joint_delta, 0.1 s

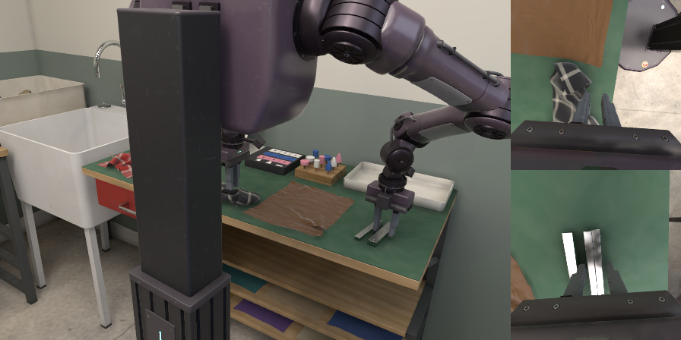R joints 54 45 -86 88 -65 -24 132, 429 -215 845, 0 1 -100, -9 -100 -1, 33. L joints 64 57 -103 120 -65 -30 61, 305 205 901, 1 0 -100, -100 -5 -1, 18. Torso joints 874. Base. Camera -565 -488 1404, 76 53 -38, 58 -81 2

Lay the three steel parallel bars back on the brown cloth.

R500499500500499500501506 B500500500
